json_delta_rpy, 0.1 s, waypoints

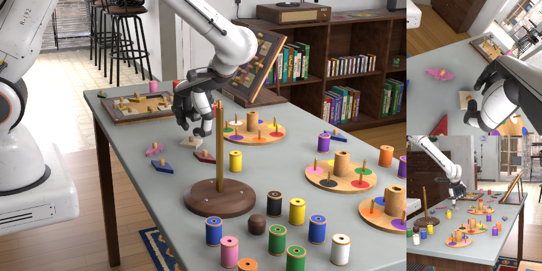R 515 61 792, -2 5 -100, -23 97 5, 13, tips 24 42 154, 24 91 157, 9 61 105, -14 57 94, -30 55 85. Base. Camera 75 -1003 1246, 38 85 -37, 91 -41 -1

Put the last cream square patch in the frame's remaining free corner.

{"arm": {"position": {"x": 0.4, "y": 0.2, "z": -2.4}, "rotation": {"roll": -0.2, "pitch": 0.0, "yaw": 0.0}, "grip": 0.09, "thumb": {"thumb_x": 0.0, "thumb_y": 2.5, "thumb_z": 0.0}, "index": {"index_x": -0.1, "index_y": -2.6, "index_z": 0.0}, "middle": {"middle_x": -0.1, "middle_y": 0.2, "middle_z": -0.6}, "ring": {"ring_x": 0.0, "ring_y": 0.1, "ring_z": -0.6}, "little": {"little_x": 0.3, "little_y": -0.1, "little_z": 0.1}}, "base": {"forward": 0.0, "left": 0.6, "turn_left": 0.0}}
